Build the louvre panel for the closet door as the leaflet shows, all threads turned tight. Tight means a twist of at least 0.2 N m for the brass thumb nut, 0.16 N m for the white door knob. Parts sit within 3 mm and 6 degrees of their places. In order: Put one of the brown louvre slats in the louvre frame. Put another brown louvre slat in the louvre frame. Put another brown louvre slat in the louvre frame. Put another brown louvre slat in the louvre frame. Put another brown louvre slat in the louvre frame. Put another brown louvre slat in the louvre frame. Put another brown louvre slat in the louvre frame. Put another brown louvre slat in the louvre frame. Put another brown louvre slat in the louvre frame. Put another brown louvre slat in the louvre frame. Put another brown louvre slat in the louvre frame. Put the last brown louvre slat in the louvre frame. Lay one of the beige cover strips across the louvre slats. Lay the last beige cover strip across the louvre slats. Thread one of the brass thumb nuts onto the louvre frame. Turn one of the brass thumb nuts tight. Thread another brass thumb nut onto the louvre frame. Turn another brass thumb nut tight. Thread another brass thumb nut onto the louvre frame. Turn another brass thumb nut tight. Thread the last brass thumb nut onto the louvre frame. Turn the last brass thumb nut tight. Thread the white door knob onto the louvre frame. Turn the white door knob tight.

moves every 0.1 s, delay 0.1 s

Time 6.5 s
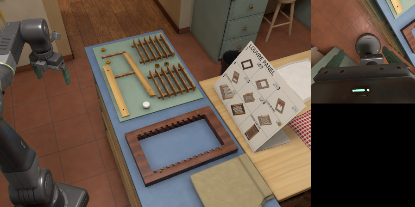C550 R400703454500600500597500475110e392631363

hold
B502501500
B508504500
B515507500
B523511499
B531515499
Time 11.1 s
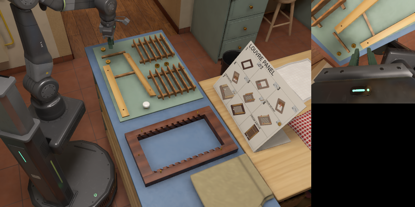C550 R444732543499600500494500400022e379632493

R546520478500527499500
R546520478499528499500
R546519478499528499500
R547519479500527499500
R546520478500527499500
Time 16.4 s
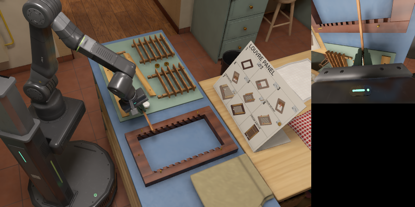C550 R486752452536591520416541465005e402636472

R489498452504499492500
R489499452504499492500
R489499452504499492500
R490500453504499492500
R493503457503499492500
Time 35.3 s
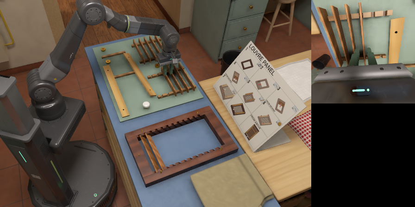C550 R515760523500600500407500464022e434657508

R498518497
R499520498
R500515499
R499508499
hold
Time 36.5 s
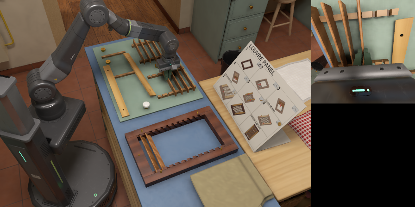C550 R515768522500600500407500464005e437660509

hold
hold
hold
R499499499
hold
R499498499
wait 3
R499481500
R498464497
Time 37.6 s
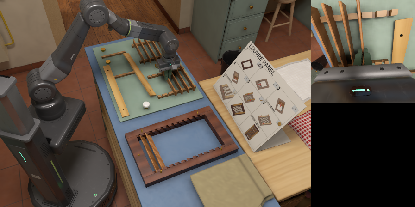C550 R515768522500600500407500464005e437660509

R495461485501500498500
R493470471502500496500
R490483460504500494500
R488494453504499492500
R487499450504499491500
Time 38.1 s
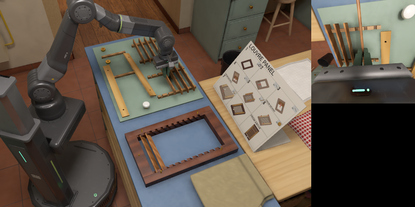C550 R512753509507600505407508464005e428650500

R487499450504500492500
R487499450504500492500
R487499450504499492500
R487499450504499492500
R487498451504500492500
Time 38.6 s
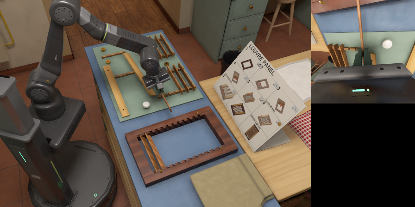C550 R506753484521597512410524464005e417642486

R487499451504500492500
R487499451503499492500
R487499451503499492500
R488498451504499492500
R487498451504499492500
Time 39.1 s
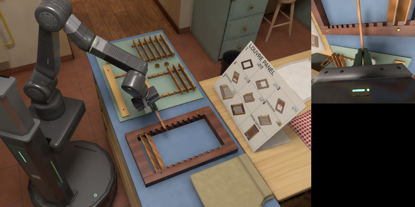C550 R499752454537591520416542465005e411640474

R487499451504500492500
R487499451504500492500
R488499451504499492500
R489499452504499492500
R491502456504499492500
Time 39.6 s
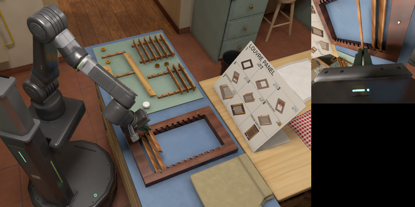C550 R492752427550582528424557468005e409641459

R500511471502500494500
R509519487501500496500
R514520500
R513517505
R507510505
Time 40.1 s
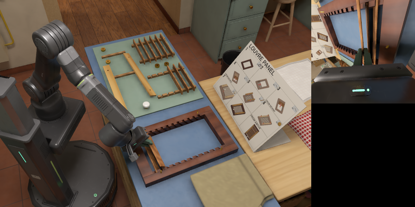C550 R495760416556576531429564470005e415647447

R502503503
hold
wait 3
R500499502
hold
hold
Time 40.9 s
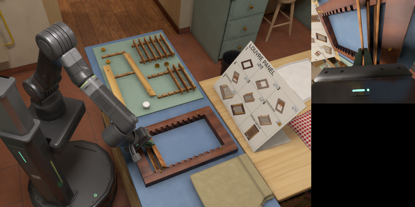C550 R496761417556577531429564470005e417649446

hold
R500500502
R501502502
R502503503501500500500
R503504503
R503504501
R503503500
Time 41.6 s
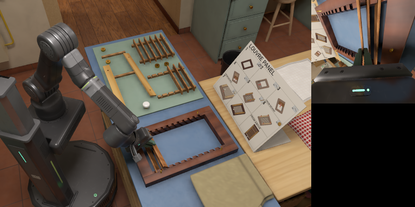C550 R497763418556576532429564471005e418650446

R503502500499501500500
R503503502498502499500
R503504503498502499500
R503504503498502499500
R502503503498502499500
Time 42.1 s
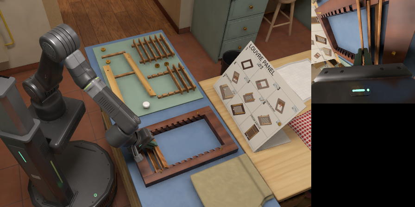C550 R499765418558576529429564471005e420651446

R502503503498501499500
R502504503
R502504503
R502503503499501500500
R503503503
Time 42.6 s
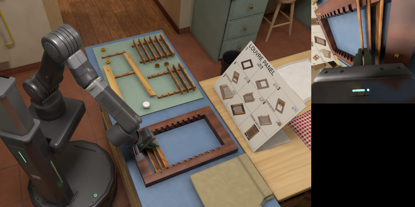C550 R501767419559576526430565471005e421651446

R503504503
R503504503
R502503503
R502503502
R503504502500500500510
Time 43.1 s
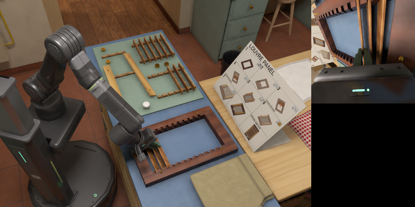C550 R503770420559577525429564471005e423652446

R502503502500500500506
hold
hold
hold
hold
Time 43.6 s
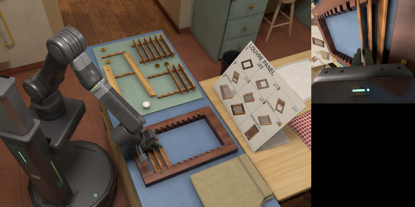C550 R504771420559577525429564471011e424653446

R489486497
R480473494500500500511
R476466499499500501500
R480468510498500503500
R493480528497500506500
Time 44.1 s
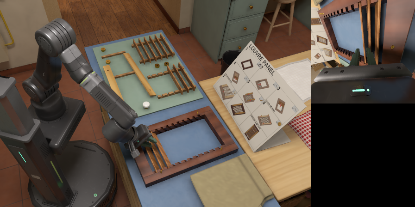C550 R496760419558577524428563470022e416647449

R506492544497500508500
R513499553497500509500
R514500553496500508500
R514500552496500508500
R513500552496501509500
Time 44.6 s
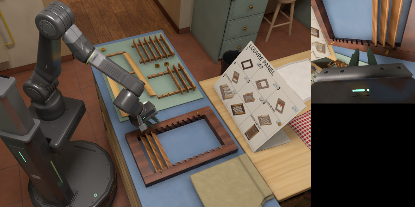C550 R500757441547586520421551467022e414642465

R513500553497501509500
R513500553497500508500
R513499552497500508500
R513499552497501508500
R513500552496501509500
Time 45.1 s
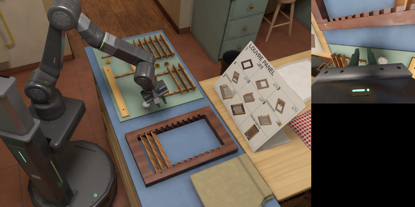C550 R507757469533593514413535465022e418643480

R513500552496500509500
R514500552497500508500
R513499551497500508500
R513499551497500508500
R513499551497500508500
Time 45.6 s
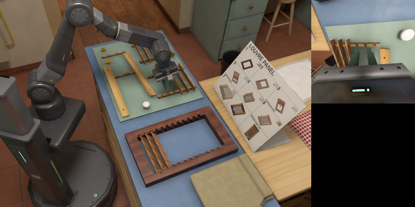C550 R516757500515599506408516463022e427649494

R513499551497501509500
R512500548497501508500
R509505538498500506500
R505509525499500504500
R502507512
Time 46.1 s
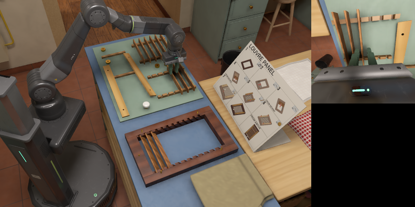C550 R522758523502600500407502464022e438660508

hold
hold
hold
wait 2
R499499499
R499499498
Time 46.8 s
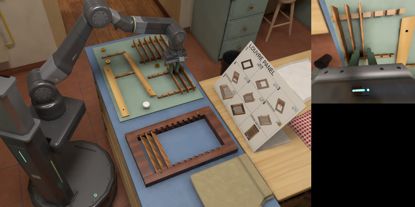C550 R523760526500600500407500464022e440662510

hold
hold
hold
R498508499
R498517498500500501500
R499519498
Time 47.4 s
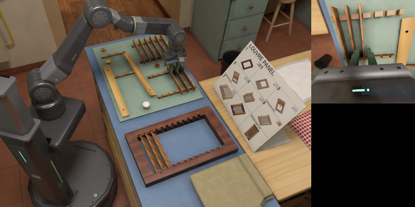C550 R523761526501600500407501464022e440663510

R499516499
R498509499
hold
hold
R499499500500500499478
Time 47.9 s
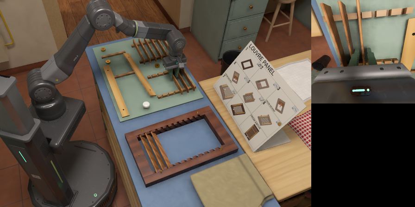C550 R523768525499600500407499464022e443665511

hold
R499499500500500500500
hold
R499499499
hold
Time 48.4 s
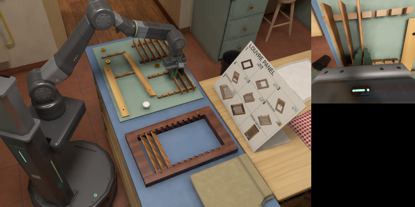C550 R523768525500600500407500464005e443665511

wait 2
R499481500
R499463497
R495460485501500497500
R491470471502499495500
R489483459504499494500
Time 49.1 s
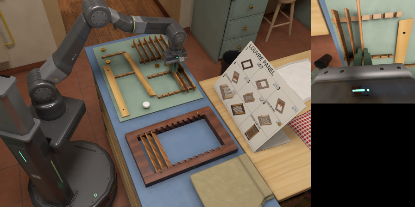C550 R523758524500600500407500464005e438660508

R487494452504499493500
R486499449504500492500
R486499450504500492500
R486499450504499492500
R487499450504499492500
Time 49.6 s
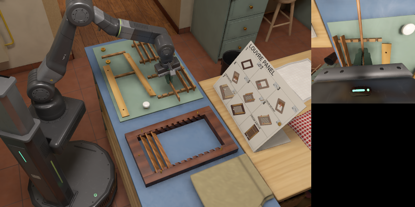C550 R517753501514599508408515463005e427648493

R487499450504500492500
R486499451504500492500
R486498451504499491500
R486499450504499491500
R487499450503500492500
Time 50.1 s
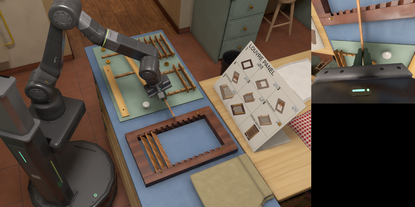C550 R510752473529595516412532464005e418642480

R487499451503500493500
R487498451504499492500
R486498451504499492500
R486498451504499492500
R487499452504499492500
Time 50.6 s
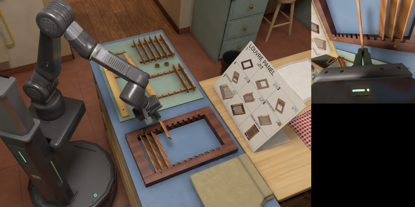C550 R502752443544587524420550467005e413642466

R488500452504499492500
R490503456504500492500
R499510470503500494500
R509518486501500497500
R514520499500500499500
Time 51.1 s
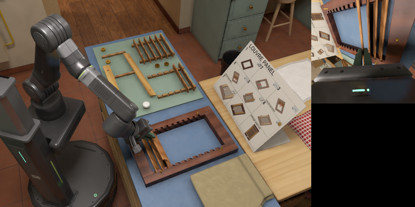C550 R497754419555577531428563470005e414646451

R513518505
R507510505
hold
hold
hold
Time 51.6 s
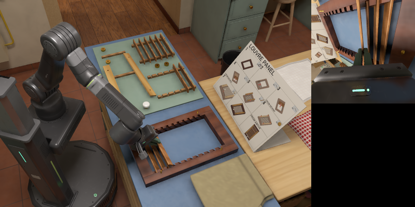C550 R502761419556577531429564470005e420650447

hold
hold
R500499502
R500499503
R500499503500500499500
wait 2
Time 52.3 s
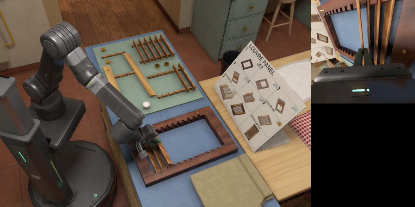C550 R503761420556577531429564470005e420650448

R499500501
R501502501
R502503502
R503503502
R503503502500499500500
R503503501
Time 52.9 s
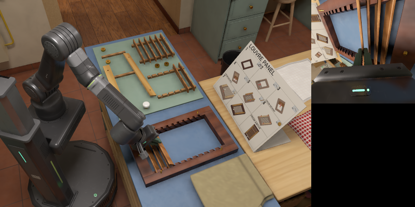C550 R504763420556577531429564470005e421651447

R503504500500500500500
R503504501499501499500
R503503503498502499500
R502503503498503499500
R502503503498502499500
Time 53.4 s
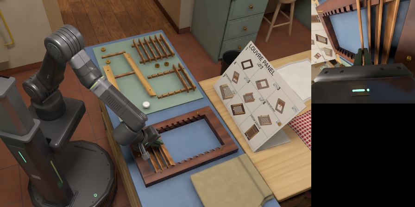C550 R506765420557576530430564470005e423652447

R502503503498501499500
R502503503498501500500
R502504503499501500500
R503504503
R503504503
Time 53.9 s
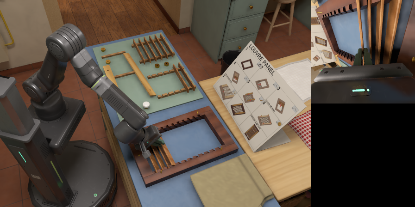C550 R507767422559577526429564470005e424652448

R502503503
R502503502499500499500
R503504502
R503504503
R503504503
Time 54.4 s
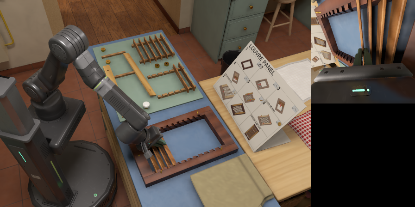C550 R509769422559577525430564470005e426654448

R502503502500500500510
R501501502500500500506
hold
hold
hold
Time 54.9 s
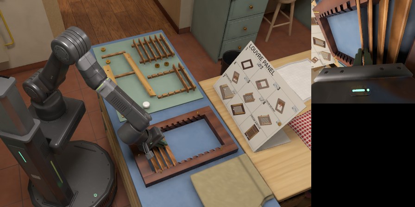C550 R510771423559577525430564470005e427655448

hold
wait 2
R489487497
R479473494500500500511
R476466499499501501500
R480469510498500504500
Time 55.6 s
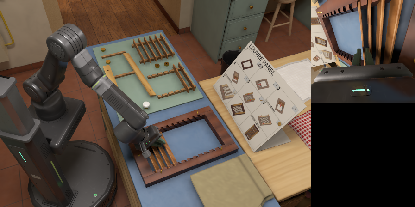C550 R506765421559576525430564470011e422651449

R494480529498500506500
R507492544497500508500
R514499552496501509500
R515500553496501509500
R514500553497500509500
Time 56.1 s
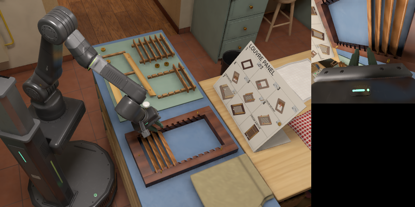C550 R505757438550584521422554468022e417644463

R514500553497500508500
R514500552496501508500
R514500552496501508500
R514500552497501509500
R514500552497500509500
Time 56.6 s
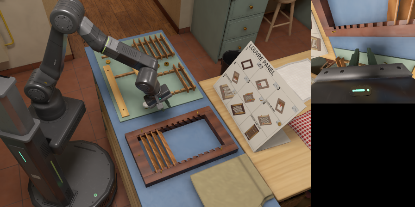C550 R512757463537592515415540465022e422645478

R514499552497500508500
R514499552497501508500
R513499552497501508500
R513499552496500509500
R514499552496500509500
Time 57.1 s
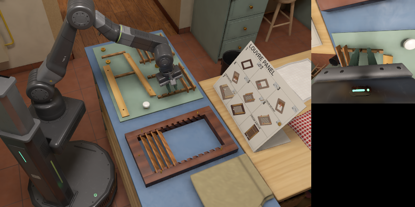C550 R520757492521597508409523464022e430651492

R514500552497500508500
R513499550497500508500
R512500548497501508500
R510505538498501506500
R507509525499500504500
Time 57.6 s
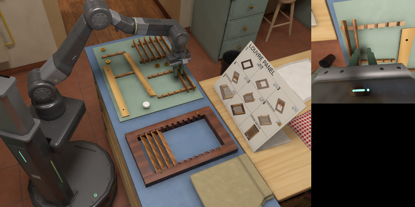C550 R528757520505600501407505464022e442664508

R503506512
hold
hold
hold
hold
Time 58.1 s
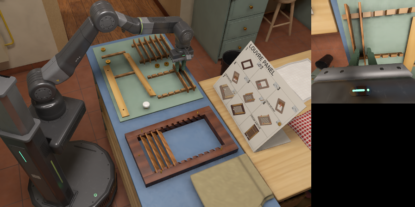C550 R531760529500600500407500464022e445669512

hold
R498499498
hold
R499499498
hold
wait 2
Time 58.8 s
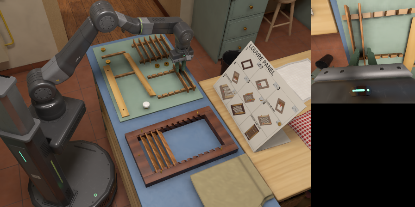C550 R531760529500600500407500464022e445669512

R499508499
R499517498
R498519498
R498516499
R499508499
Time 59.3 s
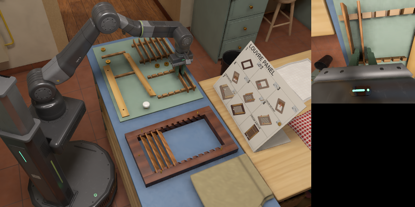C550 R531767528500600500407500464022e447671513

R499502499
hold
R499499500500500500478
hold
hold
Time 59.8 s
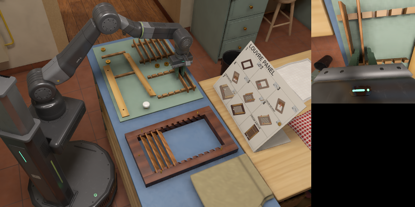C550 R531768528500600500407500464022e447672513

hold
hold
hold
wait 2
R499480499
R498463497
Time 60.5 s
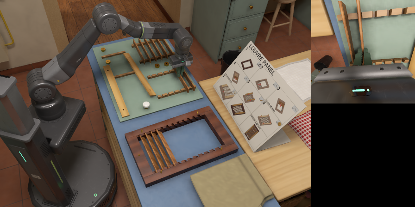C550 R531768528500600500407500464005e448672513

R494460485502500497500
R491471470503499495500
R488483458504499494500
R486494452504499493500
R486498450504500492500
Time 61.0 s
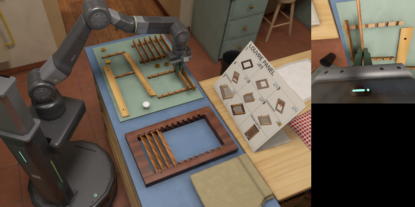C550 R528753517506600504407507463005e439660504

R486498450504500492500
R485499450504499492500
R485499450504499492500
R486499450504500492500
R486499450504500492500
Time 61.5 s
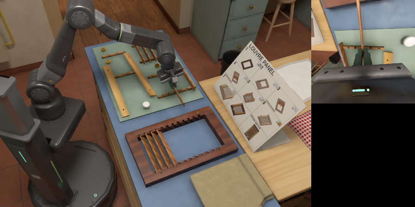C550 R521753490521597512410524464005e428649489

R486499450503499492500
R486498450503499491500
R485498451504499492500
R485498451504500492500
R486499450504500492500
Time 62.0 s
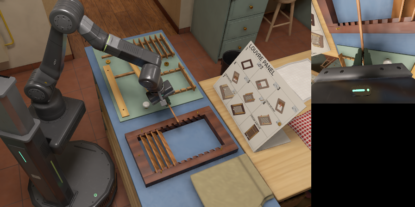C550 R513752463536591520416541465005e420644475

R486499450504499492500
R486498451504499492500
R486498451504499492500
R487500452504499492500
R489503456504499492500
